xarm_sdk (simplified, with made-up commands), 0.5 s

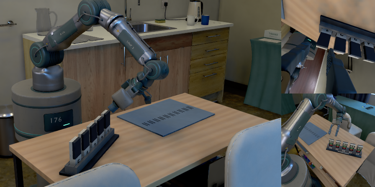R 532 94 159, -56 -43 -71, 63 -78 -2, 53. Base. Camera 1773 -577 697, -80 51 -32, 53 84 2
arm.set_servo_cartesian([532.0, 93.6, 158.9, -178.4, 44.8, 40.3])
arm.set_gripper_position(497)
base.move(0.0, 0.0, 0.0)

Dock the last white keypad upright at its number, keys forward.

finish()
